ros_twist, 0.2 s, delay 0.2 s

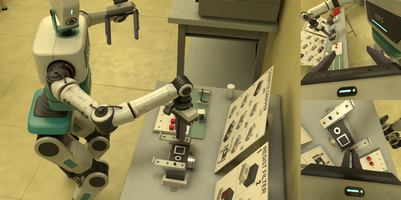R 525 -409 90, 0 0 -100, -60 80 0, 8. L 303 60 261, 1 -78 -63, -92 25 -32, 128. Base. Camera 368 -1552 1269, 3 76 -65, 100 -5 -2

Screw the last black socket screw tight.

right_twist: {linear: {x: 0.000, y: 0.000, z: 0.000}, angular: {x: 0.00, y: 0.00, z: 0.00}}
right_gripper: {position: 0.022}
left_twist: {linear: {x: 0.000, y: 0.000, z: 0.000}, angular: {x: 0.00, y: 0.00, z: 0.00}}
left_gripper: {position: 0.128}
cmd_vel: {linear: {x: 0.000, y: 0.000}, angular: {z: 0.00}}
